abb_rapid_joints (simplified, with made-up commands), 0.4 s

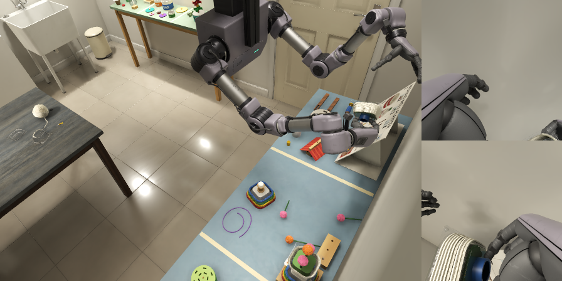R joints 50 -2 74 64 -90 36, 643 -21 371, -42 87 -27, 91 37 -21, 17, tips 15 23 124, 22 66 125, 5 45 63, -12 42 57, -28 40 51. L joints 55 1 98 34 -101 40, 651 136 485, 5 -71 -71, -100 -4 -3, 96, tips 15 29 115, 28 -121 114, 5 -122 115, -18 -122 112, -43 -114 94. Torso joints 514. Base. Camera 838 -886 1151, -54 42 -73, 71 70 -13
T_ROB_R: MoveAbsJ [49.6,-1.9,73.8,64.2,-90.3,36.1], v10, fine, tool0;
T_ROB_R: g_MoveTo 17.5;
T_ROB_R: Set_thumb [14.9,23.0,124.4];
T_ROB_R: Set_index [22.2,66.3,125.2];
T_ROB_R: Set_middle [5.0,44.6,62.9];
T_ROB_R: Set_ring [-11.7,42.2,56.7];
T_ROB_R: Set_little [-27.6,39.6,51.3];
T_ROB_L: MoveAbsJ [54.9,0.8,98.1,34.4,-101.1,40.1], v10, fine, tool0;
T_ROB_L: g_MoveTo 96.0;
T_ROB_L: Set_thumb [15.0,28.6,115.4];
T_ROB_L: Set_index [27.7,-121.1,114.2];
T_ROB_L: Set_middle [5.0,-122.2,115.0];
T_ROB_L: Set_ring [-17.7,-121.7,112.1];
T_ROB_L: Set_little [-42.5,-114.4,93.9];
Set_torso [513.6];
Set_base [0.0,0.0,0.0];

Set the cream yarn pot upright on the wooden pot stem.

T_ROB_R: MoveAbsJ [51.7,-8.6,70.8,63.2,-85.8,51.1], v200, fine, tool0;
T_ROB_R: g_MoveTo 2.5;
T_ROB_R: Set_thumb [17.1,30.9,123.1];
T_ROB_R: Set_index [21.2,58.6,123.3];
T_ROB_R: Set_middle [5.0,44.6,63.9];
T_ROB_R: Set_ring [-11.5,41.3,57.2];
T_ROB_R: Set_little [-27.4,39.7,51.2];
T_ROB_L: Set_thumb [15.1,28.8,115.3];
T_ROB_L: Set_index [27.7,-120.4,114.4];
T_ROB_L: Set_middle [5.0,-121.8,115.2];
T_ROB_L: Set_ring [-17.2,-121.7,112.1];
T_ROB_L: Set_little [-43.0,-115.8,92.2];
Set_base [-0.2,-0.2,0.0];
